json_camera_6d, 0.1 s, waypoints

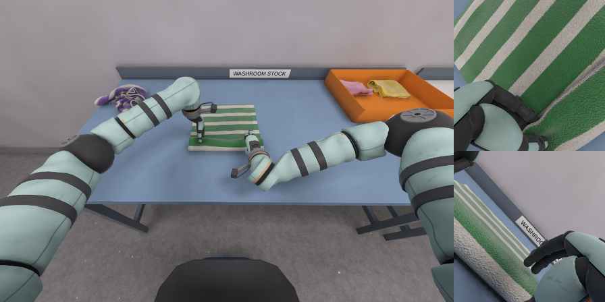R 79 -20 580, -2 9 100, -3 -100 9, 50, tips 12 8 105, 17 71 106, 3 71 105. L -104 -46 599, 2 94 34, 3 34 -94, 9, tips 13 -28 105, 18 -50 105, 3 -49 105. Base. Head 0 40. Camera 1279, 0 -60 -80
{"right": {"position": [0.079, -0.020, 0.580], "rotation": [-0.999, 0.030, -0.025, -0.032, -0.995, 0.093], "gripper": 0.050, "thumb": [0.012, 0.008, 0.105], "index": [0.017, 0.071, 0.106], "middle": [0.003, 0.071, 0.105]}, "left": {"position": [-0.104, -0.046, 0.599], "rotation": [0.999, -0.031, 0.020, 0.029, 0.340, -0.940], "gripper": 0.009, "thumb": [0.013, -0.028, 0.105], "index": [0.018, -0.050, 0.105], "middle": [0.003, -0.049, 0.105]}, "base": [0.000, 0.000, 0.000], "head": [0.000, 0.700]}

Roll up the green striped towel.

{"right": {"position": [0.080, -0.019, 0.581], "rotation": [-0.999, 0.029, -0.024, -0.031, -0.995, 0.093], "gripper": 0.051, "thumb": [0.012, 0.009, 0.105], "index": [0.017, 0.070, 0.105], "middle": [0.004, 0.070, 0.105]}, "left": {"position": [-0.104, -0.045, 0.599], "rotation": [0.999, -0.031, 0.020, 0.029, 0.339, -0.940], "gripper": 0.000, "thumb": [0.013, -0.031, 0.104], "index": [0.018, -0.048, 0.105], "middle": [0.003, -0.047, 0.104]}, "base": [-0.001, 0.000, 0.000], "head": [-0.001, 0.700]}
